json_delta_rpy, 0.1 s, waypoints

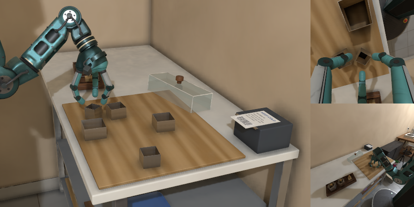R 302 -219 77, 0 0 -100, 11 99 0, 56, tips 0 -37 152, 32 18 153, -31 18 152. Camera -629 -808 541, 85 35 -40, 39 -92 2

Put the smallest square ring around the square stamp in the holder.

{"arm": {"position": {"x": 0.7, "y": 0.3, "z": -0.7}, "rotation": {"roll": -0.2, "pitch": 0.1, "yaw": 0.1}, "thumb": {"thumb_x": 0.0, "thumb_y": -0.1, "thumb_z": 0.0}, "index": {"index_x": -0.4, "index_y": -0.3, "index_z": -0.1}, "middle": {"middle_x": -0.2, "middle_y": -0.2, "middle_z": -0.1}}}
